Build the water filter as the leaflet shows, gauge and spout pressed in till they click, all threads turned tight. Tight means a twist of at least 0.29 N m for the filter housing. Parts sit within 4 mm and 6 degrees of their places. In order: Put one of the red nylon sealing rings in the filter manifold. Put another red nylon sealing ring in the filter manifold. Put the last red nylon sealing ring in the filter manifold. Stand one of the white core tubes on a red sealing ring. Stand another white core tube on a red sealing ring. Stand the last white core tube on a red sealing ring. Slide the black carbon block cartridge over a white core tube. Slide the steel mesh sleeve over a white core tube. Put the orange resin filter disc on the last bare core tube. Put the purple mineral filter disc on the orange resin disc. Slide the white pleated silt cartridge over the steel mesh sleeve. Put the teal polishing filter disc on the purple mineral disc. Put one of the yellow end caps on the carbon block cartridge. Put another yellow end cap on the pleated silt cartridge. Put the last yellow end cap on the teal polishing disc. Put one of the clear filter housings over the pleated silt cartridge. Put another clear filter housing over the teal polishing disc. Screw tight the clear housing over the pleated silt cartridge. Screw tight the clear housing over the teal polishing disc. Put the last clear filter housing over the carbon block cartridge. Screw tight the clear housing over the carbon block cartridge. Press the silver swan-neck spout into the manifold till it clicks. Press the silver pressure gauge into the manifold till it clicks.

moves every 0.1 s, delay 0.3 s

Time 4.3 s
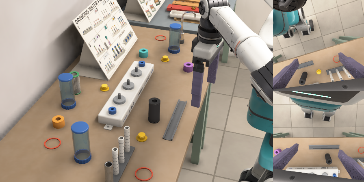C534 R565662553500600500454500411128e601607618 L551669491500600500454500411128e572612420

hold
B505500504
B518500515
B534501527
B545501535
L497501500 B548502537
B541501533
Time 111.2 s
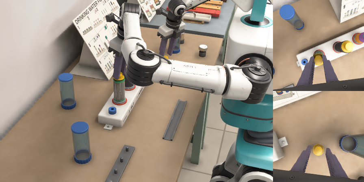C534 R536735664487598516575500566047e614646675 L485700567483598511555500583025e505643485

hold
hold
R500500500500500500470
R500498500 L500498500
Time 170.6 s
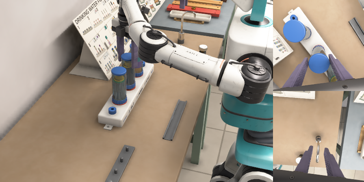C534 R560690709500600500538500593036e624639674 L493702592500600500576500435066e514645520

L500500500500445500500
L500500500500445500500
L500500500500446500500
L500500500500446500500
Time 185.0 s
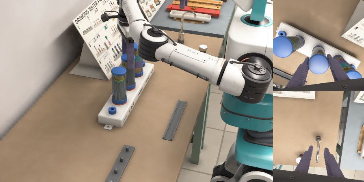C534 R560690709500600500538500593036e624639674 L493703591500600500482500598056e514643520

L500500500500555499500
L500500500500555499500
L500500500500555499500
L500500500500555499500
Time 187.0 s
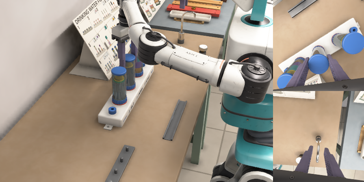C534 R560690709500600500538500593036e624639674 L494703591500600500428500430056e513646519

R500504500
R500518500500497500500
R499533501500495500500
R499543501499496500500
R500545500500497500500
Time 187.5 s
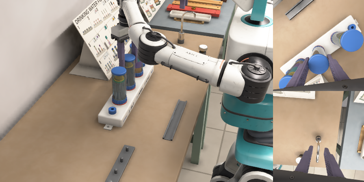C534 R560691709500600500538500593036e625639674 L494703591500600500427500432056e513646519

R500535500
R500520500
R499508500
R499503500
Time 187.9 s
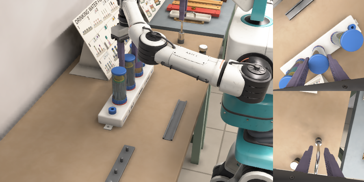C534 R560708709500600500532500595036e626645675 L494703591500600500427500432056e513646519

hold
R500500500499500500464 L498500502500502500513
hold
R499500501500500500500
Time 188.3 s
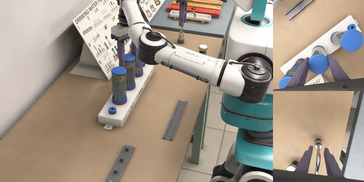C534 R560713709500600500532499595036e627646675 L494703591500600500427500432056e513646519

hold
hold
L500500500
hold
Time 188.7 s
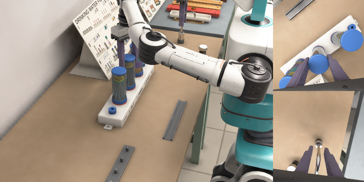C534 R560713709500600500532500595036e627646675 L494703591500600500427500432056e513646520

hold
R500497500 L500497500
R501483500 L500483500
R499467498 L500467498
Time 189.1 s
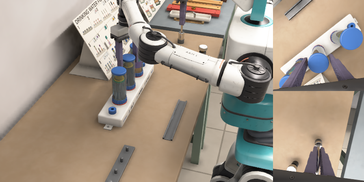C534 R560713709500600500532500595009e627646675 L493703592500600500425500433069e514646520

R493460489 L501459490
R485461477 L502460480
R476474466 L501477465
R471488458 L502497452500500500500e482496448
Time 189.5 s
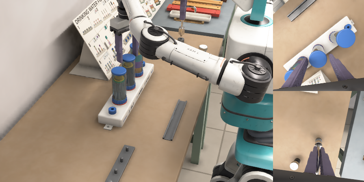C534 R559704708500600500532500595009e627645675 L493693591500600500425500433069e515642521

R469495454 L503508445e484499440
R469496454 L504510444e488505442
R470496455 L504510445
R469496455 L503510445
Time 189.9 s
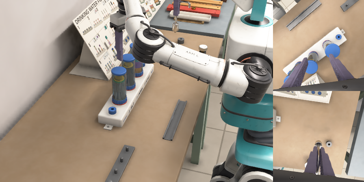C534 R548694693500600500532499595009e621640674 L494686574499600500425500433069e510637506

R469496454e472486491 L503510445
R469495454e471485489 L504510445
R469494455e469487487 L504510445
R469495455e467489485 L504510446
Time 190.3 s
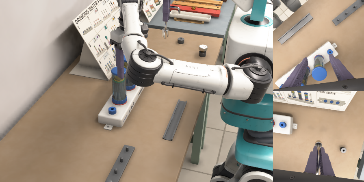C534 R535693673501600500532500595009e611635672 L495690550499600501425500433069e506640480

R469496455e466489483 L503510446
R469497455e466491481 L503510446
R471505458e468496481 L503515448
R475514463e472501483 L503520453
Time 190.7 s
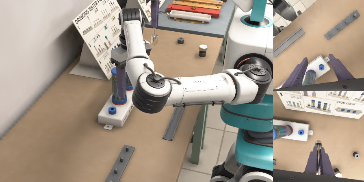C534 R521691652501600500532500595009e596629666 L497694526499600501425500433069e510644457

R484521478e483505491 L502525469
R495523492 L501528486
R500516499 L501518496
hold
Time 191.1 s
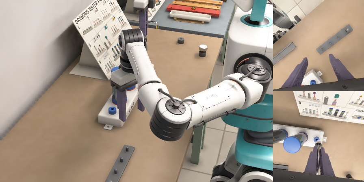C534 R509695635501600500532500595009e581627658 L498701505500600501426500433069e521649437

hold
L500500500
hold
R500500501
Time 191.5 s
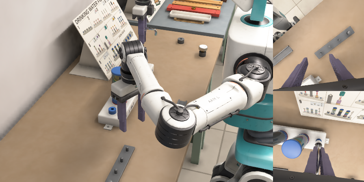C534 R508700634500600500532500595009e580629658 L498707503500600500425500433069e524652433

R500502501
R500505501
R500507500
R500508500
R500507500
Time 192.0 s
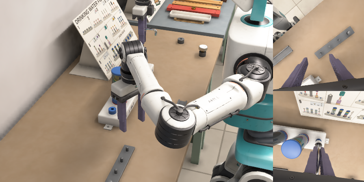C534 R508701634500600500532500595009e580629658 L498707503500600500425500433069e524652433

R500504500
hold
hold
hold
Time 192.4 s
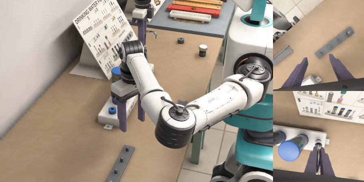C534 R508704634500600500532500595009e579631658 L498707503500600500425500433069e524652433

R500505500
R500510500
R500513500
R500516500
R501516500
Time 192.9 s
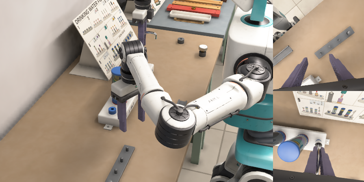C534 R508705634500600500532500595009e579631659 L498707503500600500425500433069e524652433

hold
R501510500
R501505500
R501501500
R501497500
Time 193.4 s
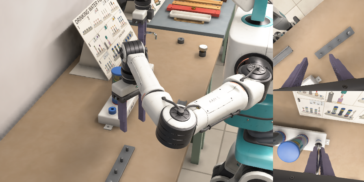C534 R508705634500600500532500595009e579631658 L498707503500600500425500433069e524652433

hold
hold
hold
R501498500
